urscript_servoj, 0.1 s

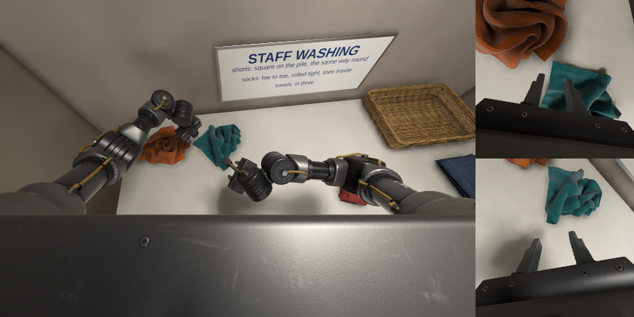R joints 39 17 -84 116 -43 -79 67, 393 13 170, 54 29 -79, 80 -46 38, 49. L joints 45 14 -40 51 -69 -57 -36, 600 216 82, 13 5 -99, 77 -63 7, 36. Torso joints 942. Base. Head 0 63. Camera 114 0 818, 45 0 -89, 0 -100 0
servoj([0.6804, 0.3014, -1.4695, 2.0193, -0.7423, -1.3767, 1.1699]) # right
rq_move(141) # right
servoj([0.7840, 0.2409, -0.7055, 0.8980, -1.1999, -1.0027, -0.6355]) # left
rq_move(172) # left
set_torso([0.942])
set_base([0.000, 0.000, 0.0000])
set_head([-0.0004, 1.0989])

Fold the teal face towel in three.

servoj([0.8517, 0.1788, -0.7354, 0.6715, -1.1311, -0.9491, -0.7626]) # left
set_base([0.000, 0.000, 0.0002])
set_head([-0.0022, 1.0985])
